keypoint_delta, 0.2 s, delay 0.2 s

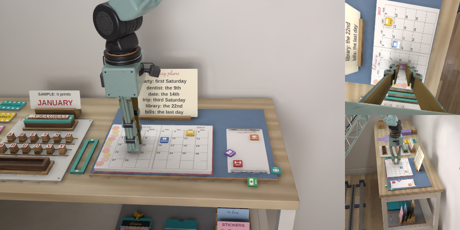R -136 578 832, 0 100 -1, -10 -1 -100, 24. Base. Camera 622, -3 52 86, 100 5 0

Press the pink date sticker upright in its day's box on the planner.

R500498499502499516499500486 B500500500
